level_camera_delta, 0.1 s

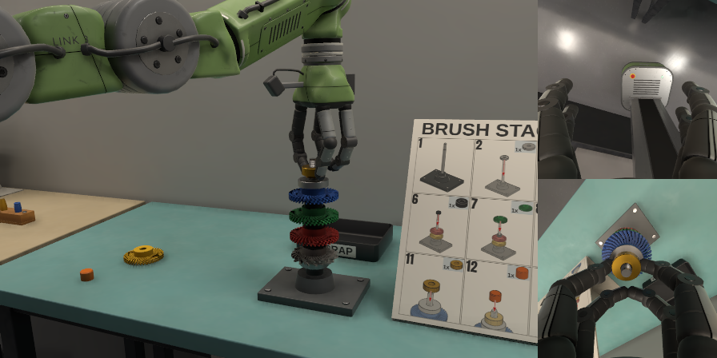R 76 156 745, -1 100 -1, -44 0 90, 26, tips 19 -22 147, 18 20 146, -18 6 142, -18 -5 142. L -664 193 651, 0 100 0, 99 0 -11, 126, tips 18 74 147, 18 -74 147, -18 -74 147, -18 74 147. Base. Camera 360, -1 23 97, 100 4 0

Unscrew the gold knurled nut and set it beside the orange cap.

R495499508501442500485t500518493i500479492m500493497r500507497 L500500500500500500500 B500500500
